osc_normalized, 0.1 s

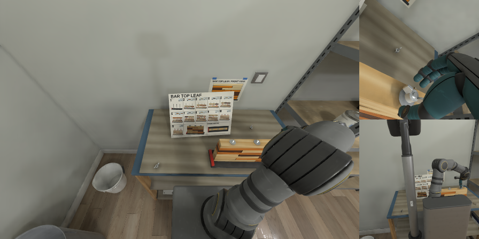R 341 -340 226, -2 -2 -100, 94 -35 -1, 42, tips 13 12 104, 18 66 105, 3 67 105. Base. Head 0 47. Camera 19 158 713, 68 0 -73, 0 -100 0

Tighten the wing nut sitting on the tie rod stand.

[0.009, -0.002, 0.005, 0.006, -0.010, 0.000, -0.05, 0.000, 0.000, 0.000, 0.000, 0.000, 0.000, 0.000, 0.000, 0.000, 0.000, 0.000, 0.000, 0.000, 0.000]
